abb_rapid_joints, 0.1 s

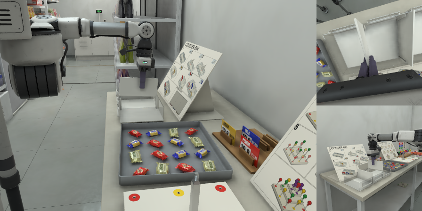R joints -86 104 88 105 76 92 -1, 636 269 964, -6 2 -100, 30 95 0, 3. Torso joints 621. Base. Camera 228 -662 1247, 44 83 -35, 89 -46 2
MoveAbsJ [-86.3,103.6,87.8,104.8,76.2,92.4,-1.2], vmax, fine, tool0;
g_MoveTo 3.4;
Set_torso [620.5];
Set_base [0.0,0.0,0.0];

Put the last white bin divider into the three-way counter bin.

MoveAbsJ [-86.1,103.3,88.3,104.9,76.7,91.9,-1.5], vmax, fine, tool0;
g_MoveTo 0.4;
Set_base [-0.1,0.0,0.0];
